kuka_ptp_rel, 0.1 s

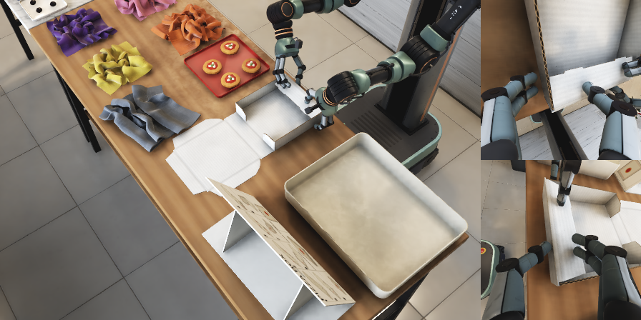R joints 12 -4 95 39 -84 2, 548 -52 854, 30 69 -66, 94 -11 32, 33, tips 0 -24 144, 12 25 146, -12 27 146. L joints 31 -7 74 20 -104 92, 568 84 842, -3 -43 -90, -12 -90 43, 70, tips 0 43 146, 12 -44 146, -12 -44 146. Torso joints 706. Base. Camera 1364 824 2133, -32 -47 -82, -81 59 -3

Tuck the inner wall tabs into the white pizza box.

R: PTP_REL {A1 1.98, A2 0.07, A3 -2.35, A4 -0.25, A5 -2.53, A6 1.09}
R: GRIP(6.7)
L: PTP_REL {A1 -0.55, A2 0.15, A3 1.50, A4 0.58, A5 -0.28, A6 -0.43}
L: GRIP(65.0)
L: SET_thumb({thumb_x 0.0, thumb_y -1.0, thumb_z -0.3})
L: SET_index({index_x 0.0, index_y 3.4, index_z 0.0})
L: SET_middle({middle_x 0.0, middle_y 3.1, middle_z -0.7})
